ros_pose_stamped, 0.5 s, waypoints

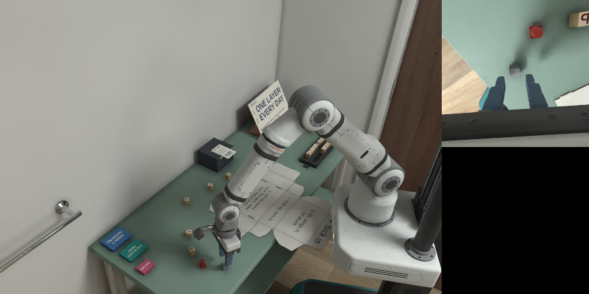R 509 239 53, -1 0 -100, 59 -80 0, 31. Base. Camera 365 1089 1123, 15 -79 -59, -98 -19 1
pose: {position: {x: 0.5092, y: 0.2389, z: 0.0534}, orientation: {x: -0.950, y: -0.312, z: 0.006, w: 0.000}}
gripper: {position: 0.0307}
base: {forward: 0.0000, left: 0.0000, turn_left: 0.000}

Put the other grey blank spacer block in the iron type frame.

pose: {position: {x: 0.5082, y: 0.2386, z: 0.0283}, orientation: {x: -0.949, y: -0.316, z: 0.006, w: 0.000}}
base: {forward: -0.0001, left: 0.0000, turn_left: 0.000}
